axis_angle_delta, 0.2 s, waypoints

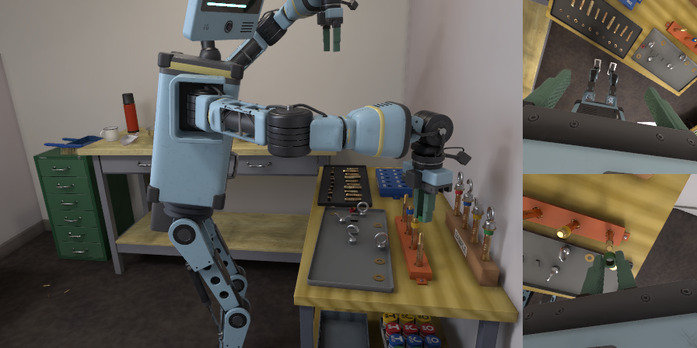R 515 -539 158, 0 0 -100, 21 -98 0, 18. L 453 26 536, 1 0 -100, 0 -100 0, 110. Base. Camera 71 -1334 558, 8 95 -31, 99 -10 -6

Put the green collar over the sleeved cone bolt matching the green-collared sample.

right position: 0.0 0.0 -1.4; gripper: 1.3
base: 0.0 0.0 0.0
